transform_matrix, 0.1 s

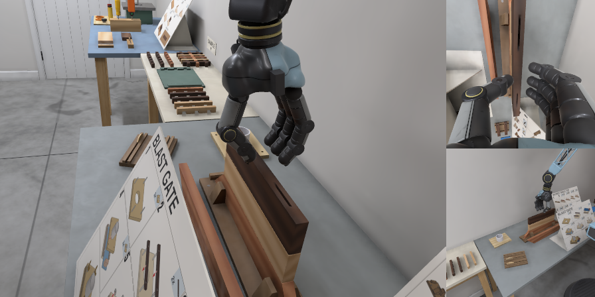R 592 271 1027, 18 4 -98, 96 19 18, 27, tips 0 -27 176, 30 24 178, 0 23 178, -30 24 178. Camera 454 -214 1305, 12 86 -50, 99 -10 8
matrix: -0.197 0.964 0.176 0.592 0.980 0.192 0.044 0.271 0.008 0.181 -0.983 1.027; gripper: 0.027; thumb: 0.000 -0.027 0.176; index: 0.030 0.024 0.178; middle: 0.000 0.023 0.178; ring: -0.030 0.024 0.178

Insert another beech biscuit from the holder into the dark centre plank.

matrix: -0.189 0.968 0.168 0.588 0.982 0.184 0.042 0.279 0.010 0.173 -0.985 1.059; middle: 0.000 0.024 0.177
